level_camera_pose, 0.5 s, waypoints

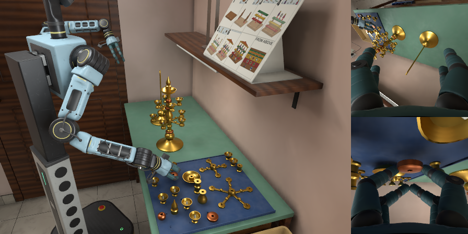R -10 728 890, 57 68 46, -62 -1 78, 35, tips 18 -25 131, 19 27 131, -19 7 126, -19 -7 126. L -352 361 1526, 41 81 -43, -7 50 87, 112, tips 19 66 131, 19 -66 131, -19 -66 131, -19 66 131. Base. Camera 782, 0 45 89, 100 1 0
R498682473557568546438499578035t500500500i500500500m500500500r500500500 L412590631541581457493550587112t500500500i500500500m500500500r500500500 B500500500

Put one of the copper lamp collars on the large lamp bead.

R503655490555570546437499578020t500512497i500480495m500500501r500500501 L412590632
